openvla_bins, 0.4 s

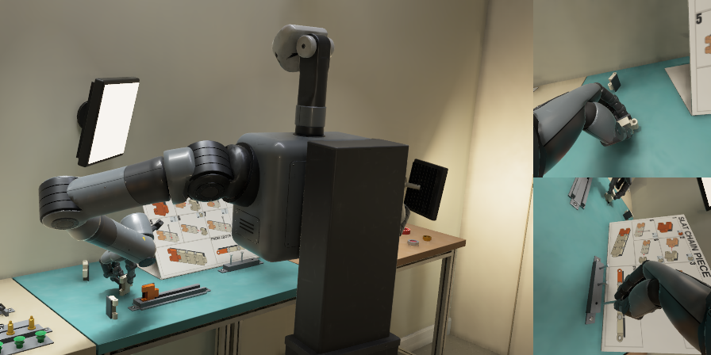R -42 193 2006, -11 84 54, -98 -2 -18, 0, tips 17 39 123, 24 53 124, 6 55 125, -13 41 60. L -393 277 1723, 11 87 49, 89 14 -44, 15, tips 17 -30 124, 25 -62 125, 6 -61 125, -13 -40 67. Camera 1504, 6 -98 -19

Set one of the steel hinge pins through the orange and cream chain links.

128 128 128 128 128 128 0 128 128 128 128 128 128 128 128 128 128 128 128 128 126 128 128 128 128 1 129 118 126 128 129 127 128 133 127 128 128 126
